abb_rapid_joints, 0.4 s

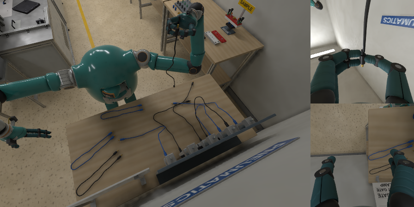R joints -13 100 59 108 110 -113 -64, 315 -464 256, 0 0 -100, 0 100 0, 126, tips 0 -75 146, 12 74 147, -12 74 147. L joints 81 70 43 112 105 -88 -69, 301 293 637, 61 -78 15, 79 61 1, 7, tips 0 13 129, 12 -10 130, -12 -11 130. Torso joints 447. Base. Camera 709 23 974, -42 20 -88, 40 92 2
T_ROB_R: MoveAbsJ [-13.5,99.5,58.9,108.2,109.8,-113.4,-64.0], vmax, fine, tool0;
T_ROB_R: g_MoveTo 126.1;
T_ROB_R: Set_thumb [0.0,-74.9,145.6];
T_ROB_R: Set_index [11.5,73.6,146.7];
T_ROB_R: Set_middle [-11.5,73.6,146.7];
T_ROB_L: MoveAbsJ [81.1,69.7,42.9,111.8,104.5,-88.2,-68.7], vmax, fine, tool0;
T_ROB_L: g_MoveTo 6.6;
T_ROB_L: Set_thumb [0.0,13.0,129.1];
T_ROB_L: Set_index [11.5,-10.4,129.9];
T_ROB_L: Set_middle [-11.5,-10.9,130.1];
Set_torso [447.1];
Set_base [0.0,0.0,0.0];

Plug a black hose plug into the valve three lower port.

T_ROB_R: MoveAbsJ [-13.5,99.6,59.0,108.2,109.8,-113.4,-64.0], vmax, fine, tool0;
T_ROB_L: MoveAbsJ [73.8,77.0,56.1,91.3,103.9,-99.5,-86.2], vmax, fine, tool0;
T_ROB_L: g_MoveTo 0.0;
T_ROB_L: Set_thumb [0.0,1.6,122.1];
T_ROB_L: Set_index [11.5,0.5,123.0];
T_ROB_L: Set_middle [-11.5,-0.5,124.1];
